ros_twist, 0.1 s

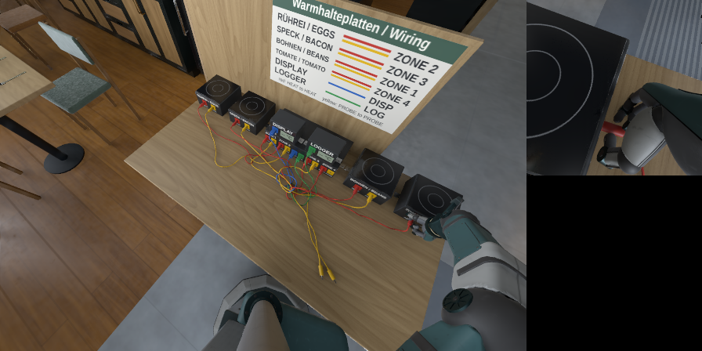R 381 600 827, -39 52 -76, 69 -39 -61, 11, tips 17 29 106, 18 66 107, 6 43 74. Base. Head 108 62. Camera -80 234 1579, -15 45 -88, 95 31 0

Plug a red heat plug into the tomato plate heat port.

twist: {linear: {x: -0.007, y: -0.015, z: -0.009}, angular: {x: 0.13, y: -0.11, z: 0.17}}
gripper: {position: 0.011}
thumb: {thumb_x: 0.000, thumb_y: 0.000, thumb_z: 0.000}
index: {index_x: 0.000, index_y: 0.000, index_z: 0.000}
middle: {middle_x: 0.000, middle_y: 0.000, middle_z: 0.000}
cmd_vel: {linear: {x: 0.000, y: 0.000}, angular: {z: 0.00}}
head: {pan: 0.00, tilt: 0.00}
